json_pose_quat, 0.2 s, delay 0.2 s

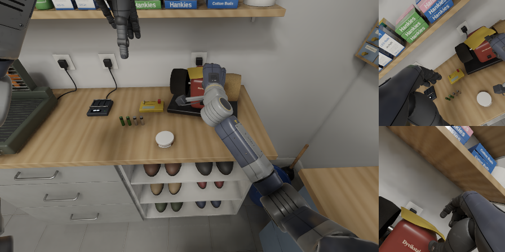R 724 -94 230, 81 -6 -59, 59 -4 81, 30, tips 15 15 124, 15 77 125, 6 43 74, -10 40 66, -22 40 59. L 525 110 434, 0 0 -100, -100 0 0, 96, tips 15 12 123, 21 -106 124, 4 -106 125, -13 -107 122, -28 -104 102. Camera 117 -3 571, 72 -3 -70, -4 -100 0
{"right": {"position": [0.724, -0.094, 0.230], "rotation": [0.332, 0.653, 0.606, 0.310], "gripper": 0.030, "thumb": [0.015, 0.015, 0.124], "index": [0.015, 0.077, 0.125], "middle": [0.006, 0.043, 0.074], "ring": [-0.010, 0.040, 0.066], "little": [-0.022, 0.040, 0.059]}, "left": {"position": [0.525, 0.110, 0.434], "rotation": [0.001, 0.707, -0.707, -0.002], "gripper": 0.096, "thumb": [0.015, 0.012, 0.123], "index": [0.021, -0.106, 0.124], "middle": [0.004, -0.106, 0.125], "ring": [-0.013, -0.107, 0.122], "little": [-0.028, -0.104, 0.102]}}

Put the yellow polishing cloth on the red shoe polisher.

{"right": {"position": [0.646, -0.089, 0.250], "rotation": [0.332, 0.653, 0.606, 0.309], "gripper": 0.028, "thumb": [0.015, 0.017, 0.124], "index": [0.015, 0.078, 0.125], "ring": [-0.010, 0.040, 0.065], "little": [-0.022, 0.039, 0.059]}, "left": {"position": [0.524, 0.110, 0.434], "rotation": [0.000, 0.707, -0.707, -0.001]}}
